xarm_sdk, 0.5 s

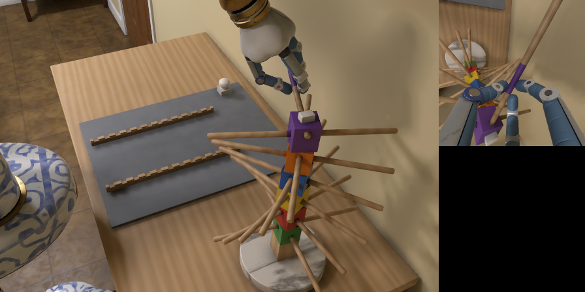R 635 -166 383, 50 -15 -85, 76 -39 52, 15, tips 0 -15 148, 13 7 148, -13 9 147. Base. Camera 284 -680 807, 28 67 -68, 92 -38 0
arm.set_servo_cartesian([634.6, -165.5, 382.6, 148.6, -4.4, 65.8])
arm.set_gripper_position(88)
arm.move_thumb(0.0, -14.9, 148.1)
arm.move_index(13.5, 6.5, 147.8)
arm.move_middle(-13.3, 9.2, 147.0)
base.move(0.0, 0.0, 0.0)

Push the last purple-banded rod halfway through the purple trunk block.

arm.set_servo_cartesian([626.6, -186.0, 382.3, 148.5, -4.4, 65.8])
arm.set_gripper_position(0)
arm.move_thumb(0.0, -11.3, 146.3)
arm.move_index(11.9, 3.9, 146.7)
arm.move_middle(-13.6, 7.9, 146.9)
